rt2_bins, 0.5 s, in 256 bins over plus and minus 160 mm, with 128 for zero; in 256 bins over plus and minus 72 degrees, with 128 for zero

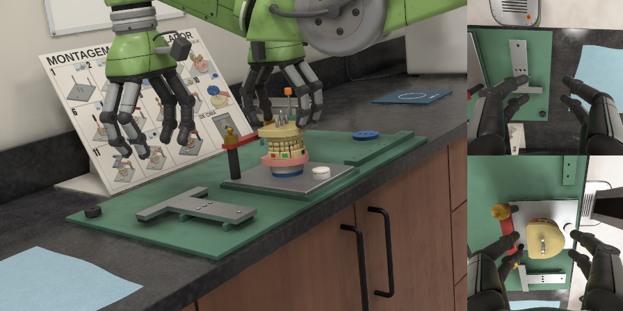R 460 28 121, -1 0 -100, -100 -3 1, 80, tips 19 -48 147, 18 48 147, -18 48 147, -18 -48 146. L 464 301 149, 0 0 -100, -3 100 0, 53, tips 18 35 146, 18 -35 147, -18 -35 147, -18 35 147. Base. Camera -194 808 327, 69 -68 -25, -72 -68 -13

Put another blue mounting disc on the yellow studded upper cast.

0 129 128 135 128 128 128 91 128 128 128 128 128 128 128 128 128 128 128 128 128 128 128 128 128 128 147 128 128 128 128 128 128 128 128 128 128 128 128 128 128 128
